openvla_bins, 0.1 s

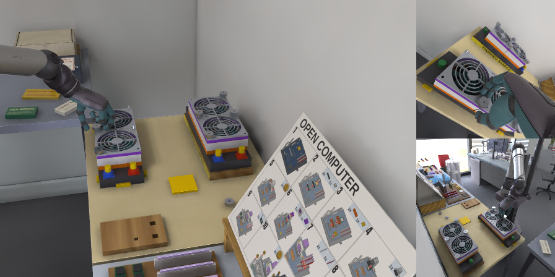R -325 -38 1430, -4 85 53, 97 -11 24, 36, tips 15 21 124, 24 72 125, 6 73 125, -10 40 65, -21 40 58. Base. Camera 848, 2 -84 -54

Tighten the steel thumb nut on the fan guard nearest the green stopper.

128 128 128 127 128 128 96 128 128 128 128 128 128 128 128 128 128 128 128 128 128 128 128 128 128
